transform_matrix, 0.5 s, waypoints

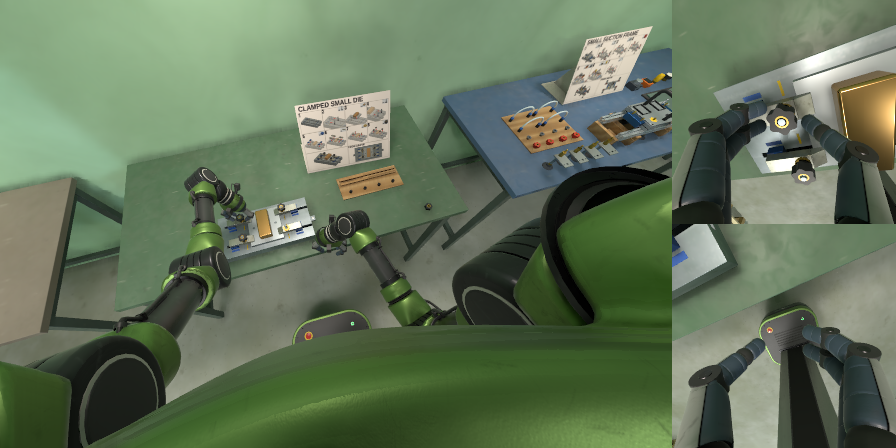R 388 -70 111, 0 0 -100, -26 -97 0, 41, tips 0 -30 146, 12 28 146, -12 29 147. L 619 246 93, 5 13 -99, -38 -92 -13, 38, tips 0 28 145, 12 -27 147, -12 -27 147. Base. Camera 94 -15 957, 42 -11 -90, -25 -97 0
right matrix: 0.966 -0.258 -0.005 0.388 -0.258 -0.966 -0.002 -0.070 -0.004 0.003 -1.000 0.111; gripper: 0.041; thumb: 0.000 -0.030 0.146; index: 0.012 0.028 0.146; middle: -0.012 0.029 0.147
left matrix: 0.924 -0.379 0.048 0.619 -0.382 -0.916 0.125 0.246 -0.003 -0.134 -0.991 0.093; gripper: 0.038; thumb: 0.000 0.028 0.145; index: 0.012 -0.027 0.147; middle: -0.012 -0.027 0.147
base: 0.000 0.000 0.000

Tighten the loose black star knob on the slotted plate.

right matrix: 0.966 -0.258 -0.004 0.387 -0.258 -0.966 -0.002 -0.069 -0.004 0.003 -1.000 0.112; gripper: 0.042; index: 0.012 0.028 0.147; middle: -0.012 0.028 0.146
left matrix: 0.658 0.746 -0.102 0.621 0.753 -0.653 0.082 0.245 -0.005 -0.131 -0.991 0.093; index: 0.012 -0.028 0.147; middle: -0.012 -0.026 0.147
